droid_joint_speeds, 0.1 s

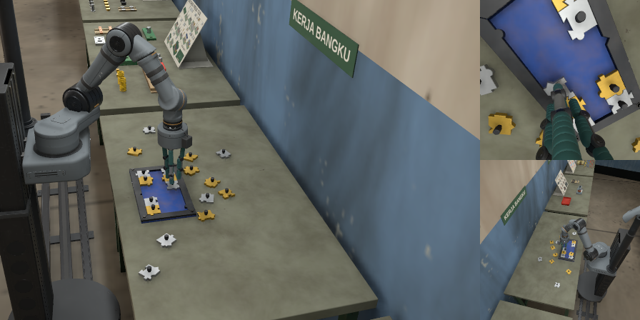R joints -56 88 29 116 -10 41 34, 429 -44 40, 0 0 -100, -97 -22 0, 29. Torso joints 760. Base. Camera 218 -1612 1074, 24 82 -52, 97 -24 6

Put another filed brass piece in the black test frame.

[-0.15, -0.33, -0.01, -0.20, -0.12, 0.29, 1.12, 0.77, -0.001, 0.000, 0.000, 0.00]
